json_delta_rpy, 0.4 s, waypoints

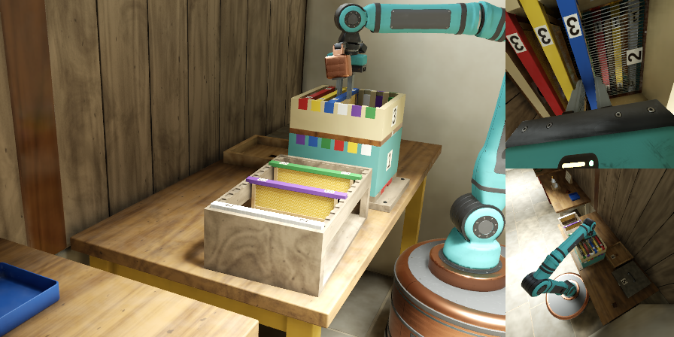R 529 44 299, -1 0 -100, -93 38 0, 19. Camera 674 1708 609, 7 -94 -32, -100 -9 3

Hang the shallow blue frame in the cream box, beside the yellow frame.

{"arm": {"position": {"x": 0.2, "y": 0.5, "z": -4.4}, "grip": 0.00}}
